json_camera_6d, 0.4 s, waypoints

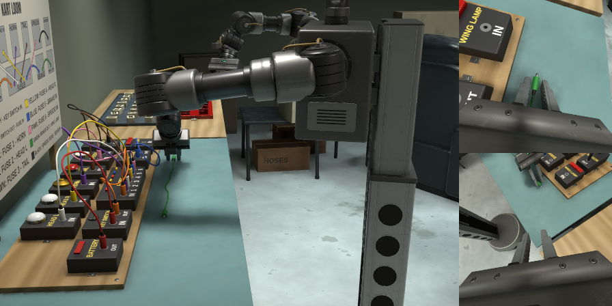R -37 -227 1917, -22 91 -35, -94 -10 32, 23. L -180 10 1712, -2 54 84, 100 -2 4, 23. Base. Camera 536, -1 -95 -30
{"right": {"position": [-0.037, -0.227, 1.917], "rotation": [-0.261, -0.397, -0.880, -0.941, -0.098, 0.324], "gripper": 0.023}, "left": {"position": [-0.180, 0.010, 1.712], "rotation": [-0.041, -0.841, 0.540, 0.999, -0.022, 0.041], "gripper": 0.023}, "base": [0.000, 0.000, 0.000]}

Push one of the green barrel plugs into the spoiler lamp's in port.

{"right": {"position": [-0.037, -0.227, 1.917], "rotation": [-0.260, -0.399, -0.879, -0.941, -0.099, 0.324], "gripper": 0.023}, "left": {"position": [-0.180, 0.010, 1.711], "rotation": [-0.041, -0.841, 0.540, 0.999, -0.022, 0.042], "gripper": 0.000}, "base": [0.000, 0.000, 0.000]}
